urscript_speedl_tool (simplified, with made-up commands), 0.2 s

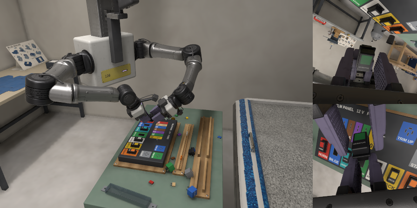R -65 546 966, 43 84 32, 24 23 -94, 16. L -20 541 976, -80 60 -5, 24 24 -94, 36. Base. Camera 705, -1 44 90, 100 2 0

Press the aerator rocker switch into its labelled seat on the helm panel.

right: speedl(in_tool([0.000, 0.000, 0.000, 0.00, 0.00, 0.00]), a=5)
right: rq_move(255)
left: speedl(in_tool([0.000, 0.000, 0.000, 0.00, 0.00, 0.00]), a=5)
left: rq_move(255)
set_base([0.000, 0.000, 0.00])
